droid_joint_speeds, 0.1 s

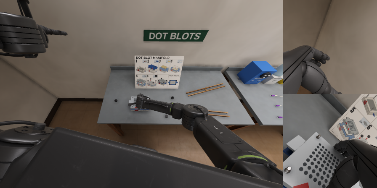R joints 52 -2 -100 65 18 -55 83, 485 117 56, -2 2 -100, 97 23 -1, 81, tips 14 -21 98, 19 98 99, 4 97 101, -10 97 98, -23 89 85. L joints 20 133 -14 142 -128 71 4, 425 432 579, 89 9 -45, 12 -99 4, 81, tips 13 10 103, 18 -89 104, 3 -90 105, -11 -90 102, -24 -88 86. Torso joints 872. Base. Camera 122 18 749, 54 12 -83, 22 -98 0

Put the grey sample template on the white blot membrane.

[-0.03, 0.00, 0.05, -0.02, -0.03, 0.00, -0.04, 0.00, 0.000, 0.000, 0.000, 0.000, 0.000, 0.000, 0.000, 0.000, 0.000, 0.000, 0.000, 0.000, 0.000, 0.000, 0.000, -0.01, 0.00, 0.01, -0.01, 0.00, 0.00, 0.00, 0.00, 0.000, 0.000, 0.000, 0.000, 0.000, 0.000, 0.000, 0.000, 0.000, 0.000, 0.000, 0.000, 0.000, 0.000, 0.000, 0.000, 0.000, 0.000, 0.00]
